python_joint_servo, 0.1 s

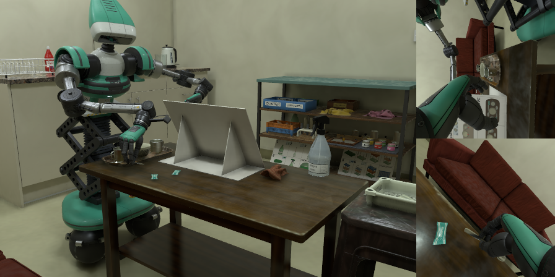R joints 73 30 -61 71 16 -106 103, 646 -316 682, -2 -17 -99, 24 -96 16, 4, tips 15 38 125, 25 57 126, 6 57 126, -10 43 56, -22 41 51. L joints 58 66 -49 107 117 -58 -119, 529 166 762, 56 -37 -74, 56 83 0, 70, tips 15 -4 125, 24 -89 126, 6 -89 126, -10 -40 66, -22 -39 59. Torso joints 119. Base. Camera 1784 -1238 1092, -62 75 -22, 77 63 0
right.servo_j([1.274, 0.524, -1.068, 1.231, 0.273, -1.842, 1.790])
right.gripper.move(0.004)
right.move_thumb(0.015, 0.038, 0.125)
right.move_index(0.025, 0.057, 0.126)
right.move_middle(0.006, 0.057, 0.126)
right.move_ring(-0.010, 0.043, 0.056)
right.move_little(-0.022, 0.041, 0.051)
left.servo_j([1.018, 1.152, -0.856, 1.864, 2.034, -1.009, -2.071])
left.gripper.move(0.070)
left.move_thumb(0.015, -0.004, 0.125)
left.move_index(0.024, -0.089, 0.126)
left.move_middle(0.006, -0.089, 0.126)
left.move_ring(-0.010, -0.040, 0.066)
left.move_little(-0.022, -0.039, 0.059)
torso.move(0.119)
base.move(0.000, 0.000, 0.000)

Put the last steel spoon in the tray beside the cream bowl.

right.servo_j([1.230, 0.636, -1.142, 1.497, 0.177, -1.833, 1.767])
right.gripper.move(0.000)
right.move_thumb(0.016, 0.048, 0.121)
right.move_index(0.023, 0.051, 0.124)
right.move_middle(0.006, 0.052, 0.124)
right.move_little(-0.021, 0.041, 0.051)
left.move_index(0.024, -0.090, 0.126)
left.move_ring(-0.010, -0.040, 0.065)
left.move_little(-0.021, -0.039, 0.059)
